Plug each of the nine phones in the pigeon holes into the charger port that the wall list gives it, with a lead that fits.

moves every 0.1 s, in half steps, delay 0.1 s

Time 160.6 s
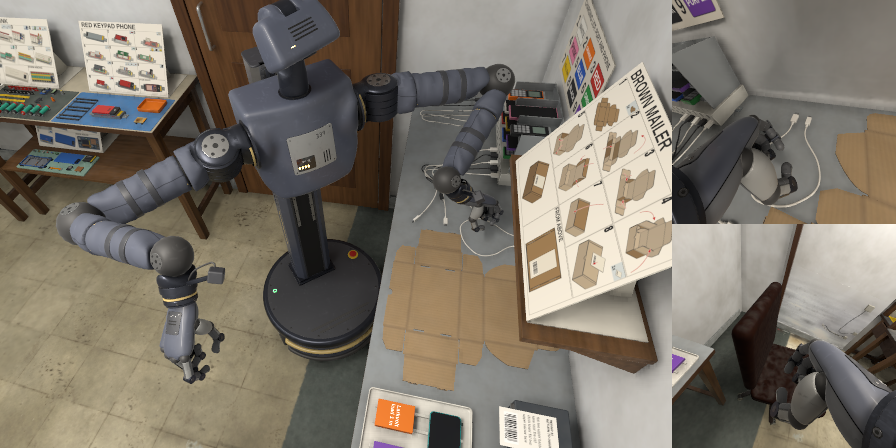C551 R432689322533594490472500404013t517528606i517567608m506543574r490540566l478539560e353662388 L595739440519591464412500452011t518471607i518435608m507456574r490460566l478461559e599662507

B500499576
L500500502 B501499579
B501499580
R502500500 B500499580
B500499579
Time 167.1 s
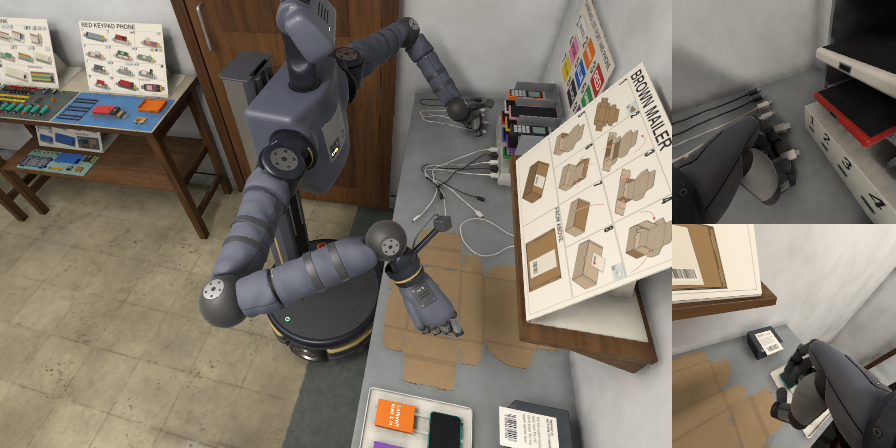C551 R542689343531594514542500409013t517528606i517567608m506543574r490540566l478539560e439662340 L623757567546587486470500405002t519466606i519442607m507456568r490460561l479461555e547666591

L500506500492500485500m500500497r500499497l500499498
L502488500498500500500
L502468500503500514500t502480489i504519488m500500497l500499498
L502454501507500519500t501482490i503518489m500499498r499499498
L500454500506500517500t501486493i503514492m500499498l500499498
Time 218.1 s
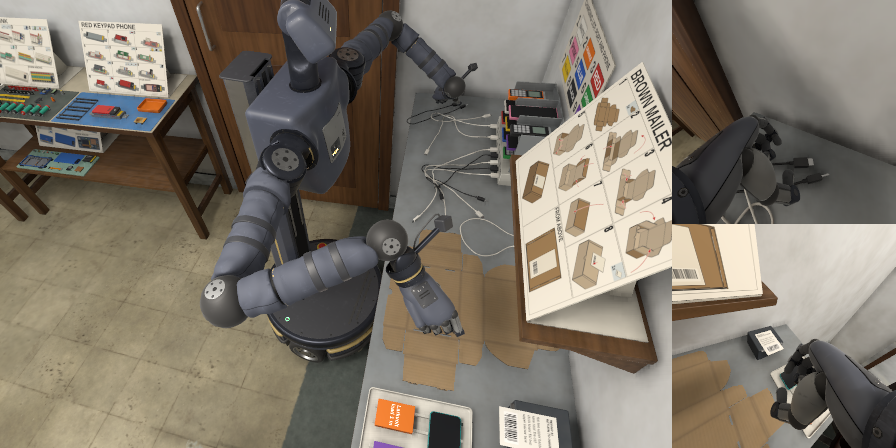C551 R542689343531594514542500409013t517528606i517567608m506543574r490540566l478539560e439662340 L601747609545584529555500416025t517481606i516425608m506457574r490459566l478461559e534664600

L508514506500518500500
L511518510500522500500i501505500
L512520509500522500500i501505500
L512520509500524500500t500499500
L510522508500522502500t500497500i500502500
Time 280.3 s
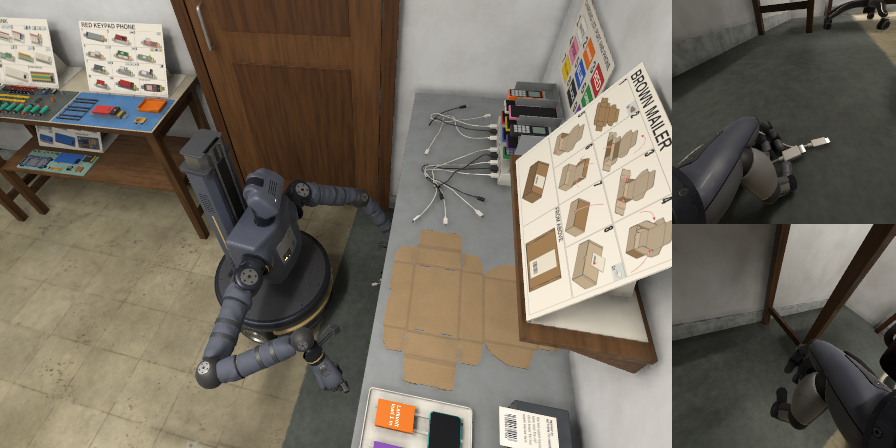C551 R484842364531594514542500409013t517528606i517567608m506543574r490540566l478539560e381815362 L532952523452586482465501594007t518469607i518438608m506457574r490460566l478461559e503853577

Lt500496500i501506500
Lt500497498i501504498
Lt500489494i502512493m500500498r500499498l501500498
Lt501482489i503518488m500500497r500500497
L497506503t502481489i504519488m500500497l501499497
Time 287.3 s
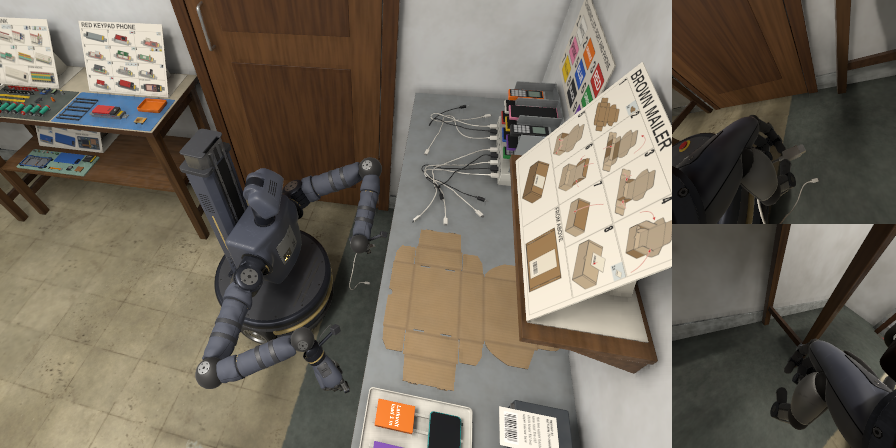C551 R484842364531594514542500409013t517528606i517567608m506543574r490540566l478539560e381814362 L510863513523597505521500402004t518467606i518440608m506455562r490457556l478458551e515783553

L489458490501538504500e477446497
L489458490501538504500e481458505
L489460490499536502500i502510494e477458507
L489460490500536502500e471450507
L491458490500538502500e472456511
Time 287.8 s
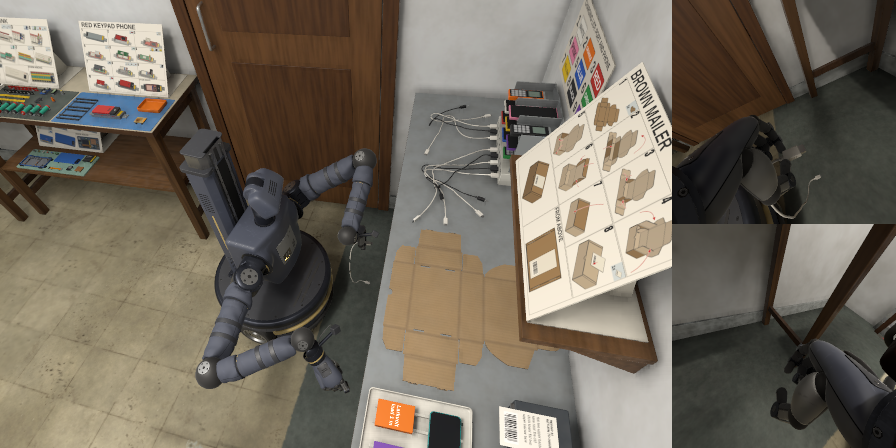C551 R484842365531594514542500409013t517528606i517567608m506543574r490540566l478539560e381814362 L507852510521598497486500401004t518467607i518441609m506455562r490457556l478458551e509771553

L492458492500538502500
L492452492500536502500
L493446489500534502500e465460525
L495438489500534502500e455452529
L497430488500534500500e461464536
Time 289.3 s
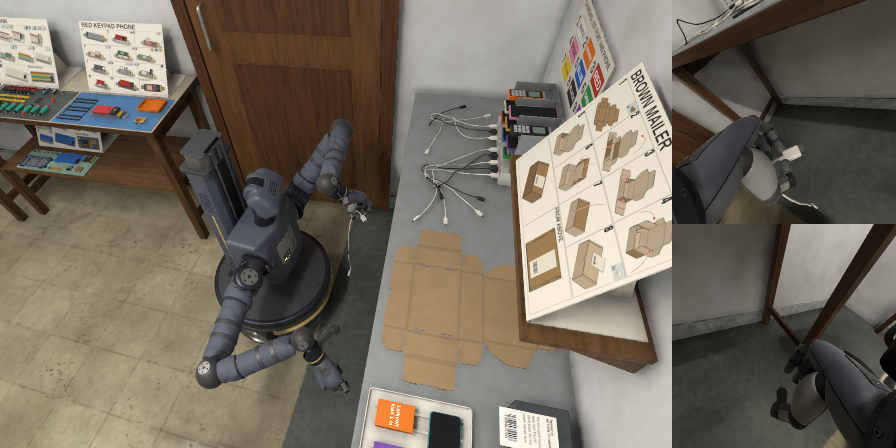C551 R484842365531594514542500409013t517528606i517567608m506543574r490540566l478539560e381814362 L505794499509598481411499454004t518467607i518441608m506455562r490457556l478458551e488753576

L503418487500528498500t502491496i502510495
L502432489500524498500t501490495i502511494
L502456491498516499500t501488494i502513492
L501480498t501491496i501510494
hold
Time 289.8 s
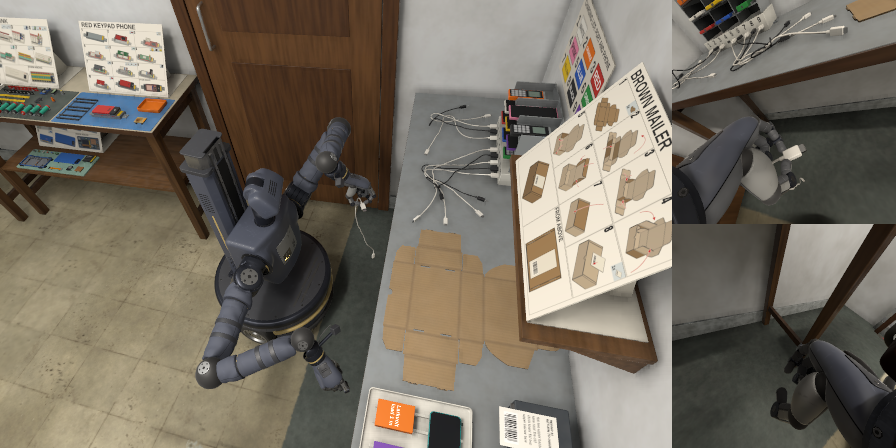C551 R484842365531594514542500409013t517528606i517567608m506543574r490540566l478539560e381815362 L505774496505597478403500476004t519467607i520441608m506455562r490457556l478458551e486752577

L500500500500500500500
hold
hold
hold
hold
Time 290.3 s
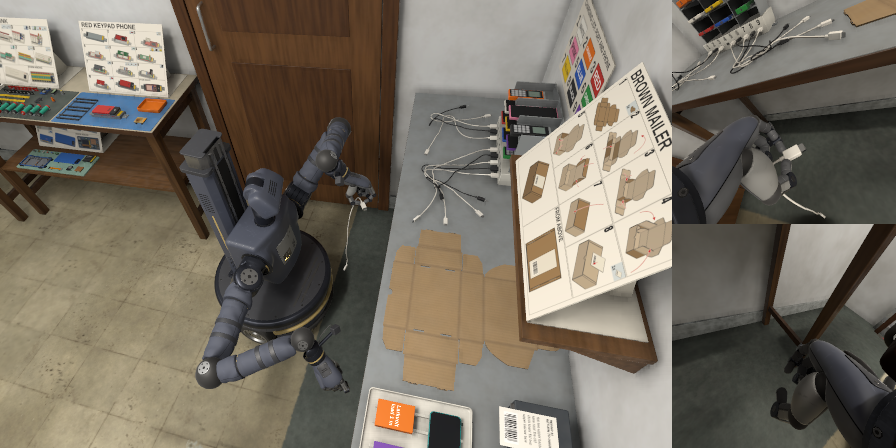C551 R484842365531594514542500409013t517528606i517567608m506543574r490540566l478539560e381815362 L505774496505597478403500476004t519467607i519441608m506455562r490457556l478458551e486752577

hold
hold
hold
hold
R500498500
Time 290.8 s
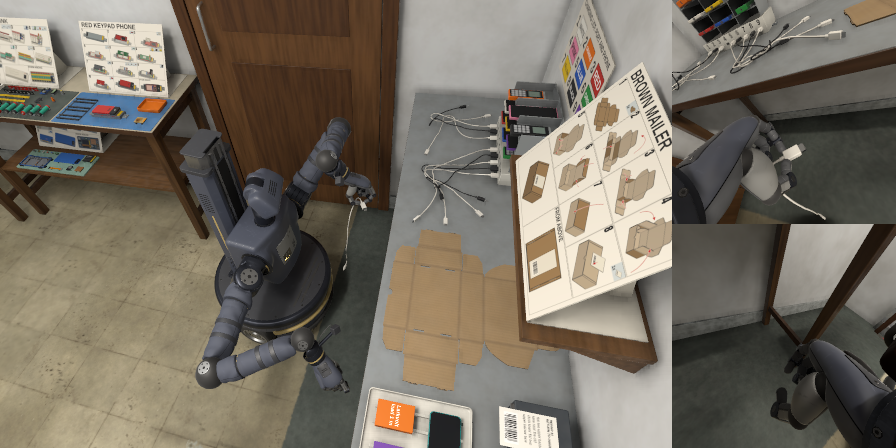C551 R484842365531594514542500409013t517528606i517567608m506543574r490540566l478539560e381815362 L505774496505597478403500476004t519467607i519441608m506455562r490457556l478458551e486752577

R500494500 L500496500
R500488500e498486500 L500488500e498486500
R500480500e498476500 L500480500e498476500
R500474500e498470500 L498474500e498472500
R500470500e500468500 L500470502e500468500
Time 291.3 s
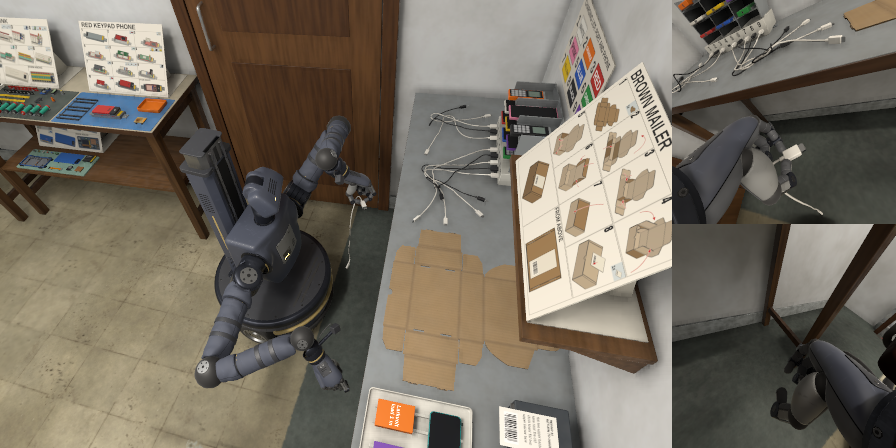C551 R484839364531594514542500409013t517528606i517567608m506543574r490540566l478539560e381812362 L505771496505597478403500476004t519467607i519441608m506455562r490457556l478458551e486749577

R500462500e500462500 L500462500e500462500
R500458500e500460500 L500456500e500458500
R500452500e500460500 L500452500e500456498
R498446500e502458500 L500446500e497454497
R500452500e502458500 L500452500e500456498
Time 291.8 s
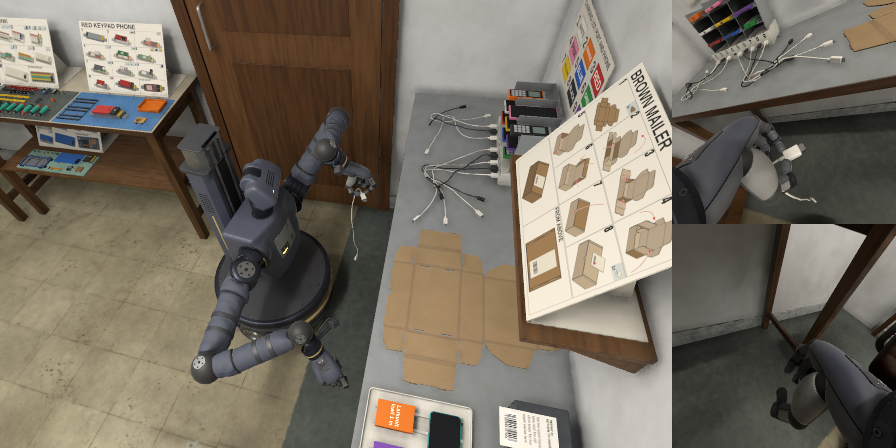C551 R484828364531594514542500409013t517528606i517567608m506543574r490540566l478539560e381802362 L505760496505597478403500476004t519467607i519441608m506455562r490457556l478458551e485739577

R500456500e500458500 L500458500e500458500
R500460500e500458500 L500460502e500458500
R500458500e498458500 L499458502e500458500
R500456500e500456500 L498454500e500458500
R500458500e500458500 L500458500e500458498
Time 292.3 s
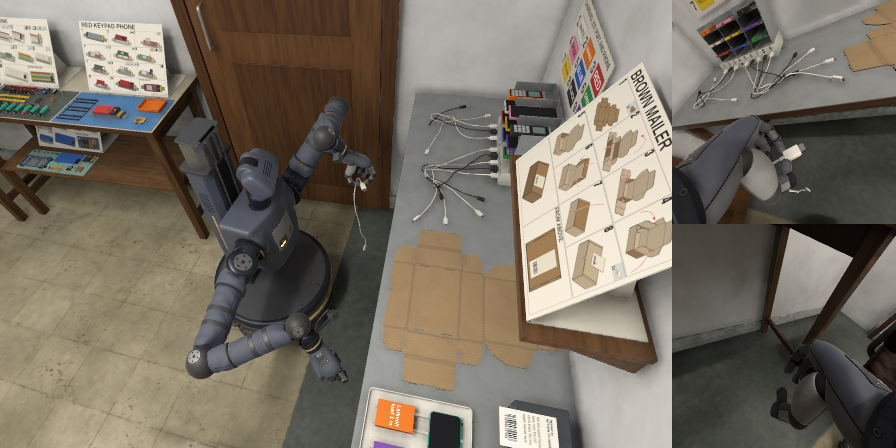C551 R484816364531594514542500409013t517528606i517567608m506543574r490540566l478539560e381791362 L505748496505597478403500476004t519467607i519441608m506455562r490457556l478458551e485727577

R500458500e500460500 L500458500e500458500
R500460502e500458500 L500460500e500458500
R500458500e500458500 L500458500e500458500
R500458500e498458500 L500460500e500458500
R500458500e500458500 L500456500e500458500
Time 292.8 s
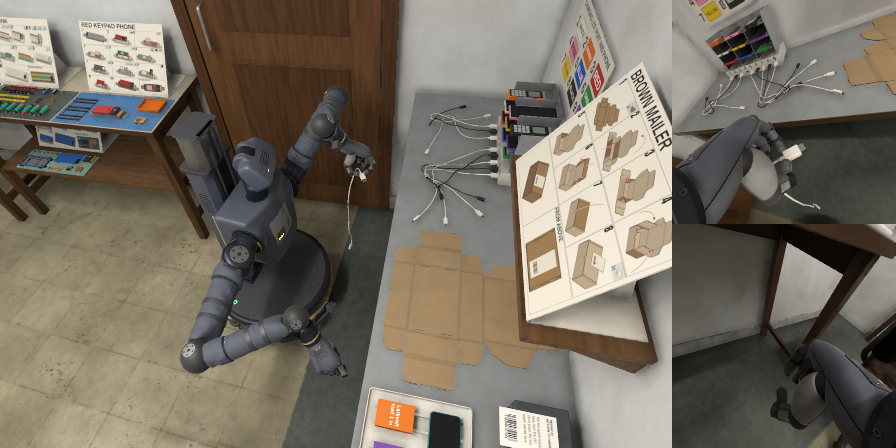C551 R484804364531594514542500409013t517528606i517567608m506543574r490540566l478539560e381779362 L505737496505597478403500476004t519467607i519441608m506455562r490457556l478458551e485716577

R500456500e500458500 L500458500e500458500
R498460500e498458500 L500460500e500458500
R500462500e498458500 L500460500e500458500
R500456500e500458500 L500456502e500458500
R500456500e500458500 L500456502e500458500
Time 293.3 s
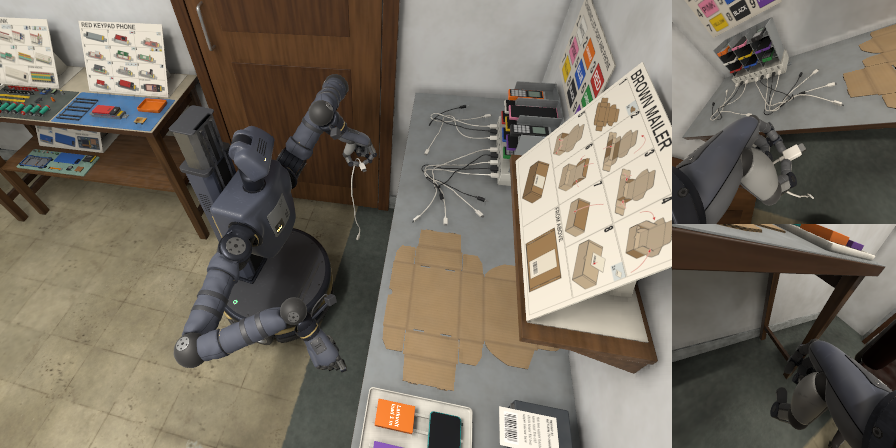C551 R484793364531594514542500409013t517528606i517567608m506543574r490540566l478539560e381768362 L505725496505597478403500476004t519467607i519441608m506455562r490457556l478458551e485704577

R500460500e500458500 L500458500e500458500
R500456500e500458500 L500458500e500458498
R500456500e500458500 L500458500e500458498
R500460502e500460500 L500460500e500458500
R500458500e500458500 L500458500e500458500
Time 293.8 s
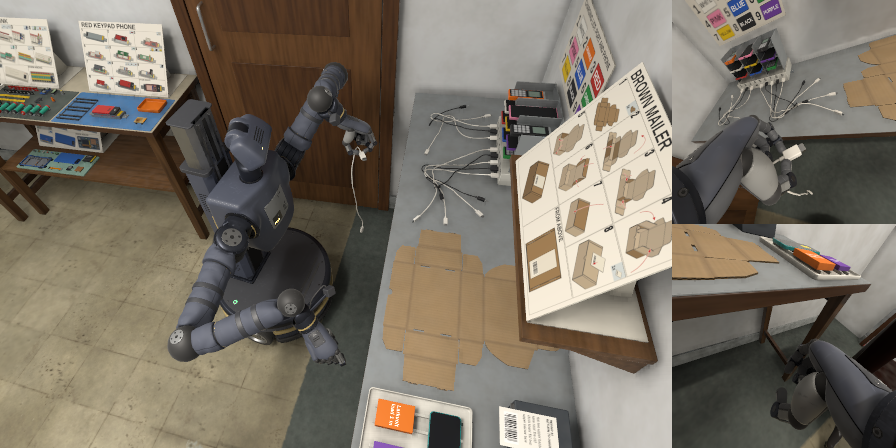C551 R484782364531594514542500409013t517528606i517567608m506543574r490540566l478539560e381756362 L505714496505597478403499476004t519467607i519441608m506455562r490457556l478458551e485693577

R500460500e500458500 L500458500e500458500
R500458500e498458500 L498458500e500458500
R500458500e500458500 L498458500e500458500
R500456500e500458500 L500456500e500458500
R500458500e500458500 L500458500e500458500
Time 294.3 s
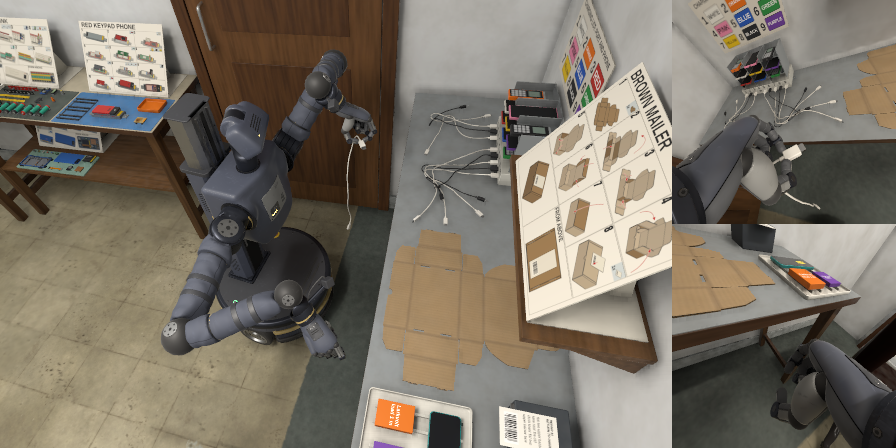C551 R484770364531594514542500409013t517528606i517567608m506543574r490540566l478539560e381745362 L505703496505597478403500476004t519467607i519441608m506455562r490457556l478458551e485682577

R500458500e500458500 L500460500e500458500
R500460500e498458500 L500460500t500491495e500458500
R500460500e498458500 L500458502e500458500
R498456500e500458500 L500456502e500458500
R498456500e500458500 L500458500e500458500
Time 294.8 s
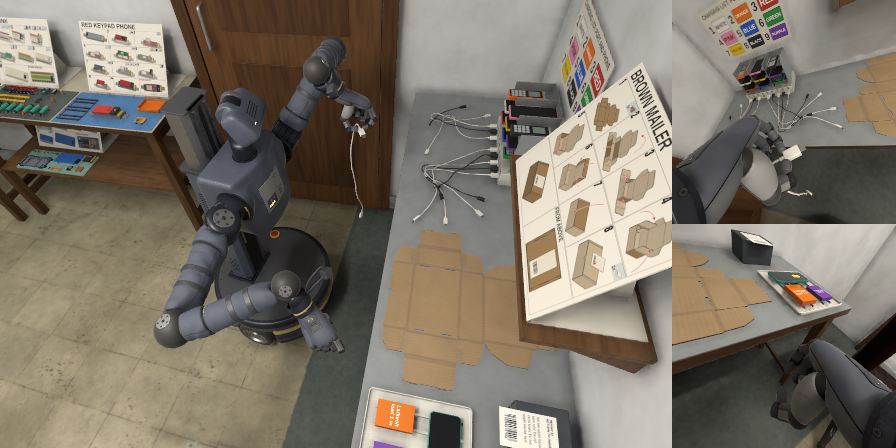C551 R484759364531594514542500409013t517528606i517567608m506543574r490540566l478539560e381734362 L505691496505597478403500476004t519467606i519441608m506455562r490457556l478458551e485670577

R500458502e500458500 L500458500e500458498
R500460500e500458500 L500460500e500460500
R500460500e500460500 L500460500e500460500
R500462500e500460500 L500462500e502460500
R500468500e498458500 L500468500e502460501
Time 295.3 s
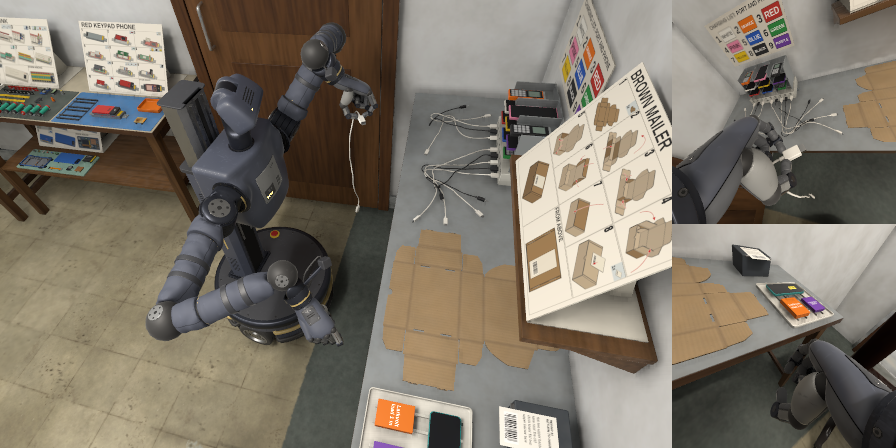C551 R484748364531594514542500409013t517528606i517567608m506543574r490540566l478539560e381722362 L505680496505597478403500476004t519467606i519441608m506455562r490457556l478458551e485659577

R500476500e496464501 L500476500e502466501
R500482500e498476500 L500482500e500478502
R500486500e500488500 L500488500e500488500
L500492500
hold
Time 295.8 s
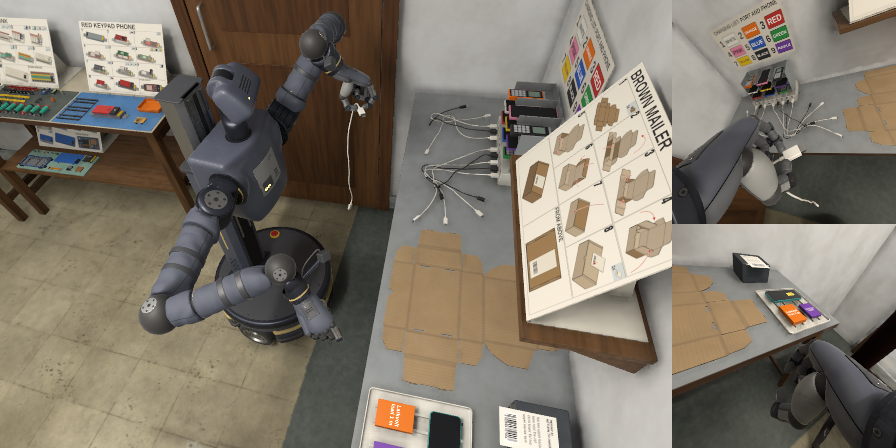C551 R484742364531594514542500409013t517528606i517567608m506543574r490540566l478539560e381714362 L505674496505597478403500476004t519467606i519441608m506455562r490457556l478458551e486652577

hold
hold
hold
R500494502 L500494500
R500484502e500486500 L500486500e500486500
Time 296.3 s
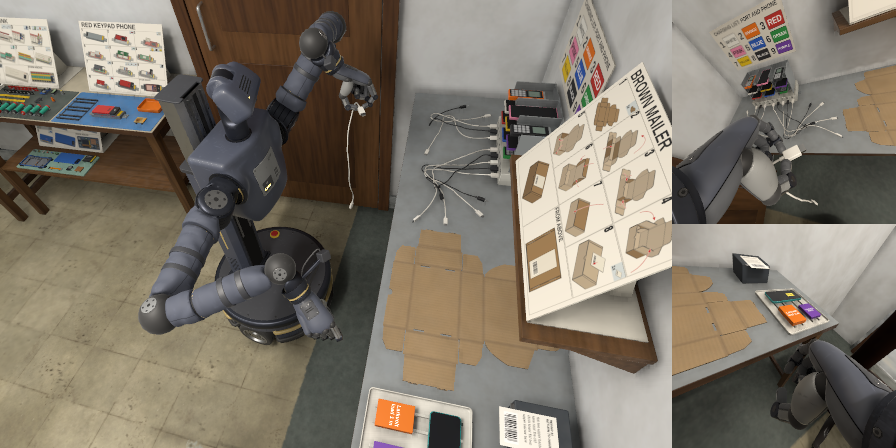C551 R484742364531594514542500409013t517528606i517567608m506543574r490540566l478539560e381714362 L505674496505597478403500476004t519467606i519441608m506455562r490457556l478458551e486652577

R500474500e500472500 L500474500e500472500
R500464500e498462500 L499464502e500462500
R500456500e500458500 L499456502e500458500
R500448500e502456500 L500448500e500454498
R500446500e502456500 L500446500e499454496
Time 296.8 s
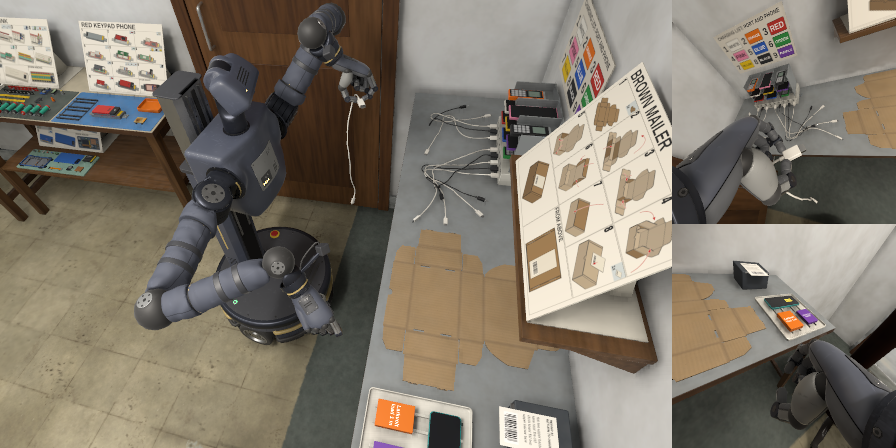C551 R484734364531594514542500409013t517528606i517567608m506543574r490540566l478539560e381707362 L505666496505597478403500476004t519467606i519441608m506455562r490457556l478458551e486644577

R500454500e500458500 L500452500e500456498
R500458500e500458500 L500458500e500458500
R500458500e500458500 L500458500e500458500
R500456500e500458500 L500458500e498458500
R498460500e500460500 L500460500e500458500
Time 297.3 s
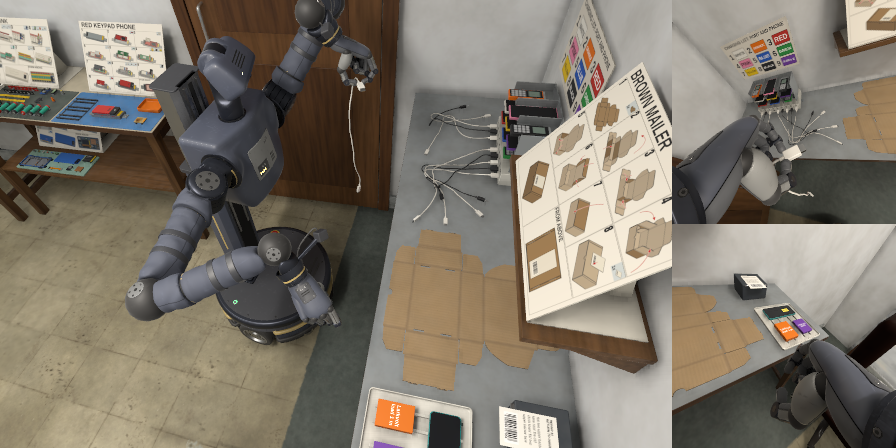C551 R484721364531594514542500409013t517528606i517567608m506543574r490540566l478539560e381695362 L505653496505597478403500476004t519467606i519441608m506455562r490457556l478458551e485632577

R498458500e498458500 L500458500e500458500
R500458500e500456500 L500456502e500458500
R500456502e500458500 L500456502e500458500
R500456502e500458500 L500456500e500458500
R500460500e500458500 L500460500e500458500
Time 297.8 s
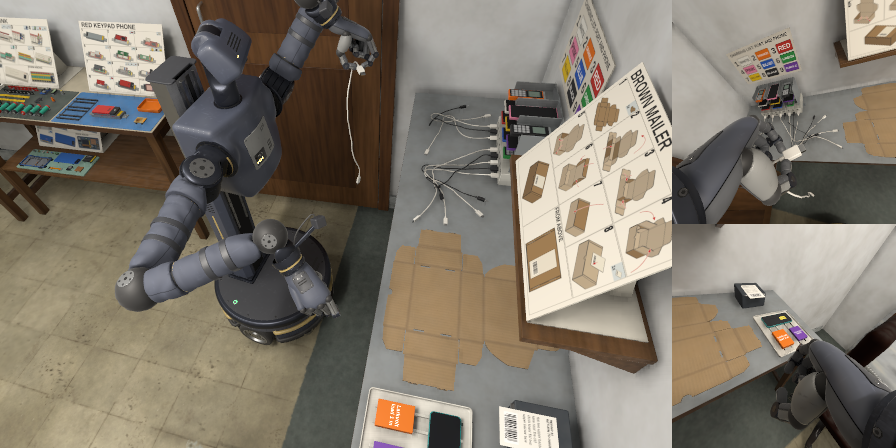C551 R484709364531594514542500409013t517528606i517567608m506543574r490540566l478539560e381684362 L505642496505597478403500476004t519467606i519441608m506455562r490457556l478458551e485621577

R500460500e500458500 L498460500e500458500
R500458500e500458500 L498458500e500458500
R500456500e500458500 L500458500e500458500
R500458500e500458500 L500458500e500458500
R500458500e500458500 L500458500e500458500
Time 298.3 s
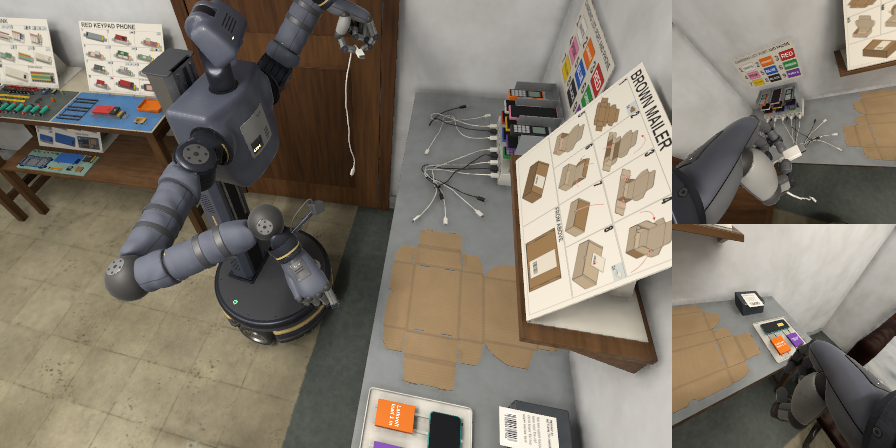C551 R484698364531594514542500409013t517528606i517567608m506543574r490540566l478539560e381673362 L505630496505597478403500476004t519467606i519441608m506455562r490457556l478458551e485609577

R500462500e498458500 L500462500e500458500
R500470500e496458501 L500470500e502460501
R500480500e496470501 L500480502e503472503
L500490502
hold
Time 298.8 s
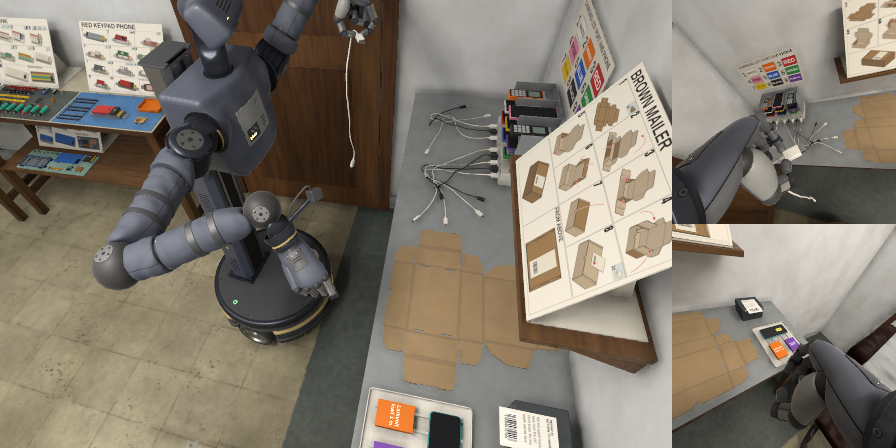C551 R484689364531594514542500409013t517528606i517567608m506543574r490540566l478539560e381662362 L505622496505597478403500476004t519467606i519441608m506455562r490457556l478458551e486599577

R500498500
hold
hold
hold
hold
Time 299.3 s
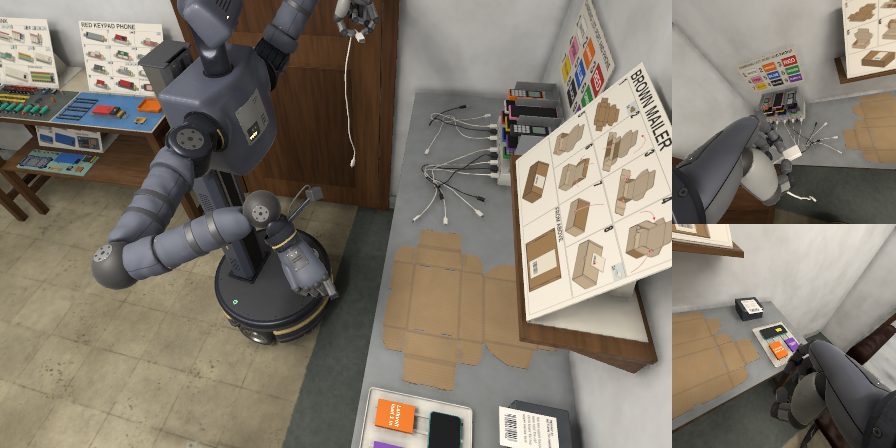C551 R484689364531594514542500409013t517528606i517567608m506543574r490540566l478539560e381662362 L505621496505597478403500476004t519467606i519441608m506455562r490457556l478458551e486599577

hold
B504500500
B514500500
B528500500
B541500500
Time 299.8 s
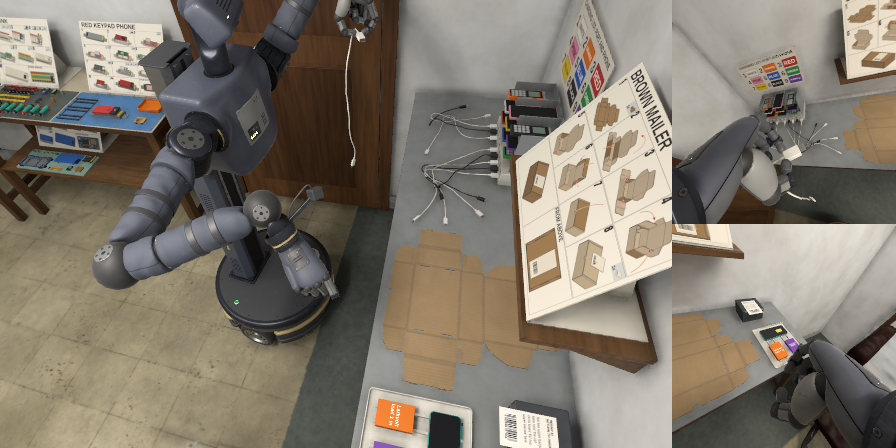C551 R485689364532594514542500409013t517528606i517567608m506543574r490540566l478539560e383662361 L506621496505597478403500476004t519467606i519441608m506455562r490457556l478458551e488599577

B551500500
B558500500
B561500500
B560500500
B556500500
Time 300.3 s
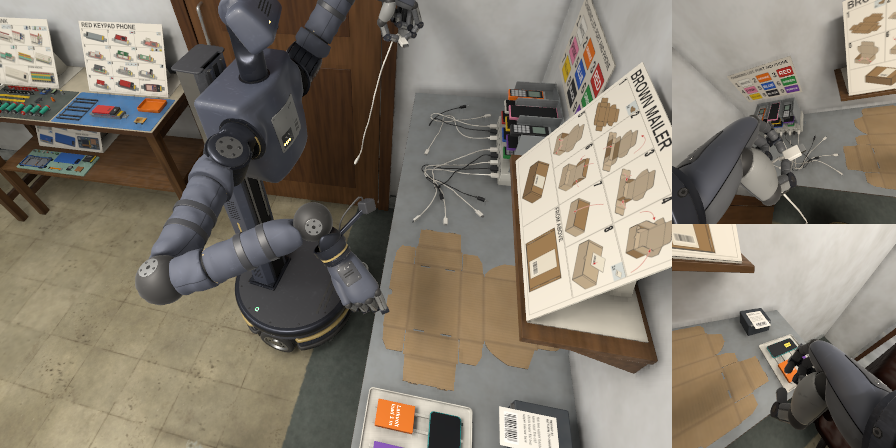C551 R512689354531594514542500409013t517528606i517567608m506543574r490540566l478539560e409662351 L533621486505597478403500476004t519467606i519441608m506455562r490457556l478458551e514599567

B548500500
B538500500
B525500500
B512500500
hold
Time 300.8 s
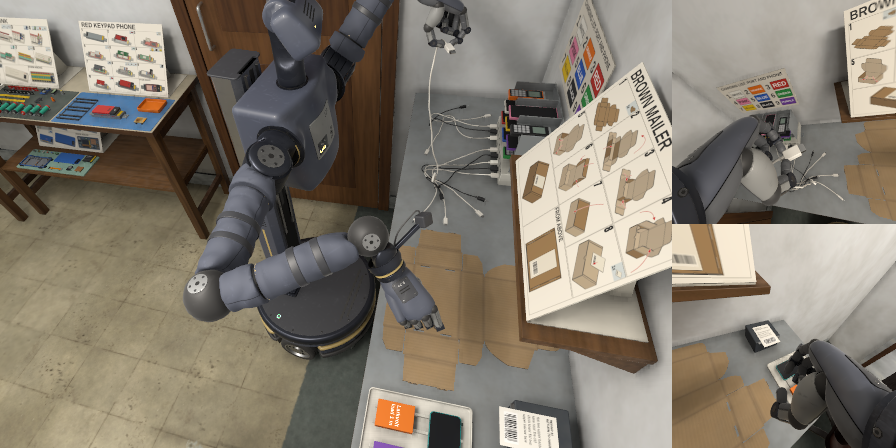C551 R534690345531594514542500409013t517528606i517567608m506543574r490540566l478539560e431662343 L556622477505597478403499476004t519467606i519441608m506455562r490457556l478458551e536599559

hold
hold
hold
hold
hold
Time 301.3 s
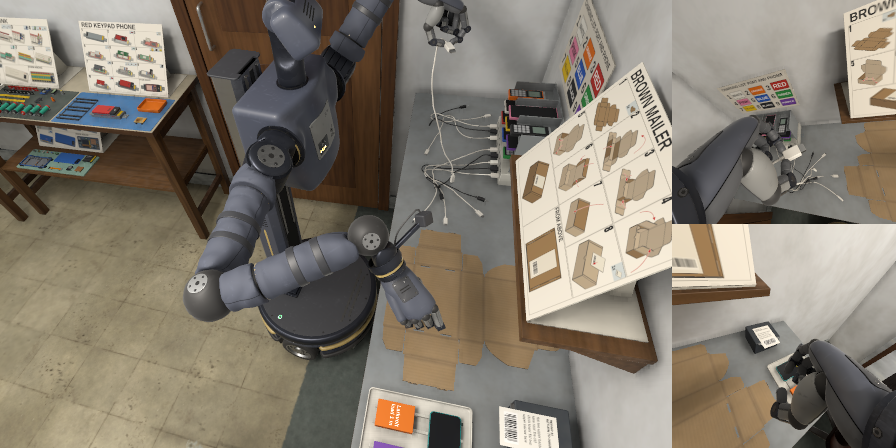C551 R534689346531594514542500409013t517528606i517567608m506543574r490540566l478539560e431662343 L556621477505597478403500476004t519467606i519441608m506455562r490457556l478458551e536599559

hold
hold
hold
hold
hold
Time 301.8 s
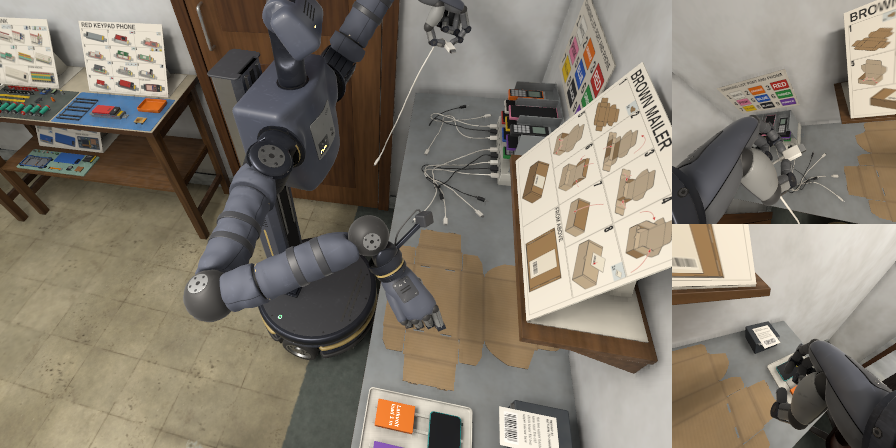C551 R534689346531594514542500409013t517528606i517567608m506543574r490540566l478539560e431662343 L556621477505597478403500476004t519467606i519441608m506455562r490457556l478458551e536599559

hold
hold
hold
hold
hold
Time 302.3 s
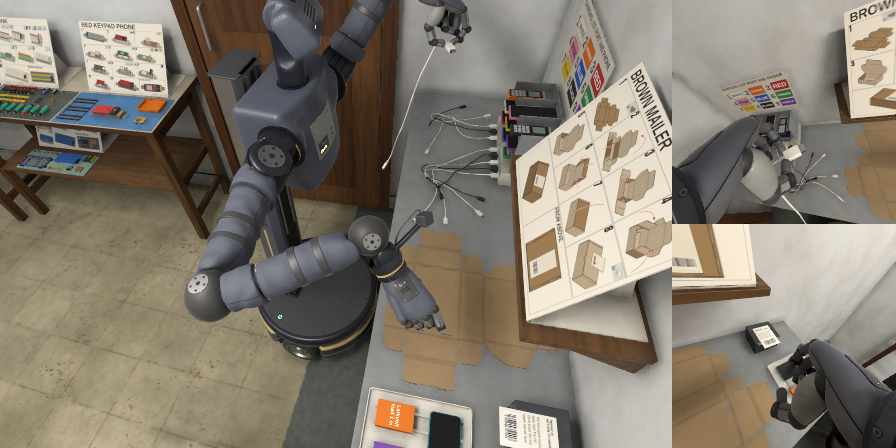C551 R534689346531594514542500409013t517528606i517567608m506543574r490540566l478539560e431662343 L556621477505597478403500476004t519467606i519441608m506455562r490457556l478458551e536599559

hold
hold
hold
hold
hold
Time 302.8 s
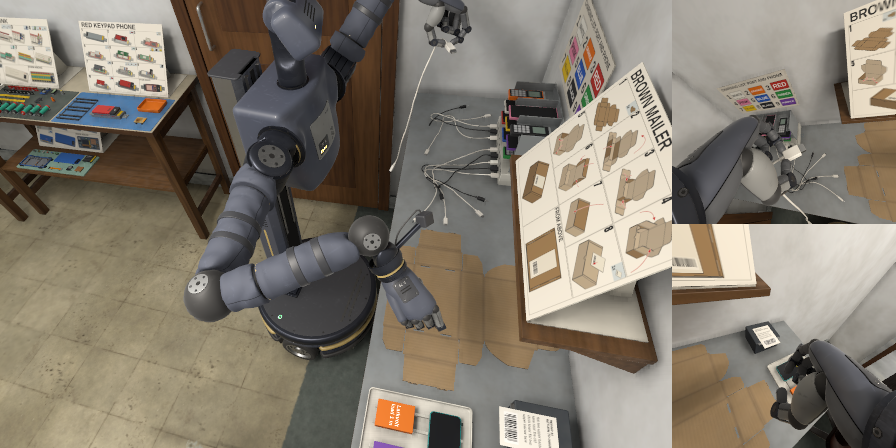C551 R534689346531594514542500409013t517528606i517567608m506543574r490540566l478539560e431662343 L556621477505597478403500476004t519467606i519441608m506455562r490457556l478458551e536599559

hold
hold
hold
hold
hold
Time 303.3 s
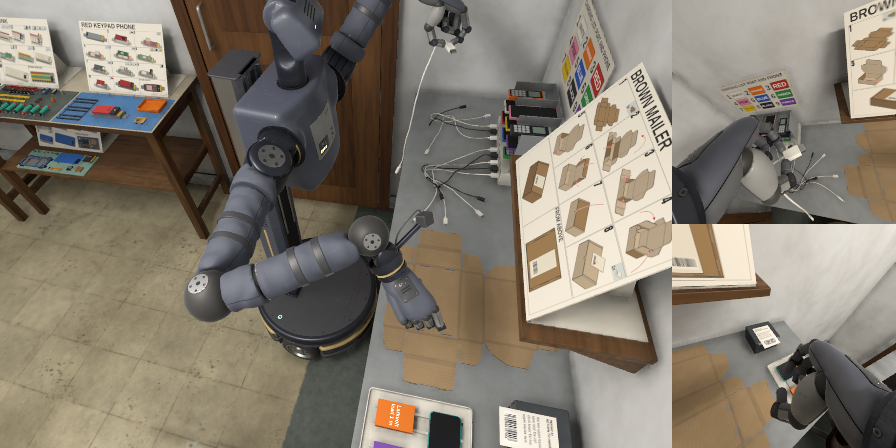C551 R534689346531594514542500409013t517528606i517567608m506543574r490540566l478539560e431662343 L556621477505597478403500476004t519467606i519441608m506455562r490457556l478458551e536599559

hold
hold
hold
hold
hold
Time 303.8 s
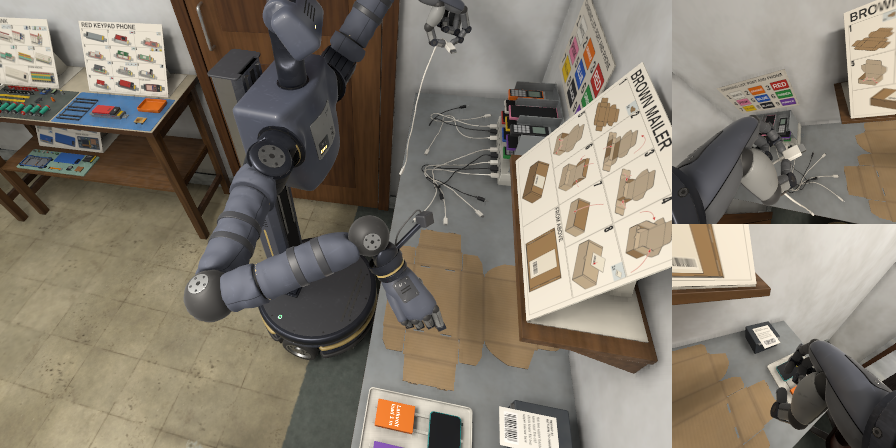C551 R534689346531594514542500409013t517528606i517567608m506543574r490540566l478539560e431662343 L556621477505597478403500476004t519467606i519441608m506455562r490457556l478458551e536599559

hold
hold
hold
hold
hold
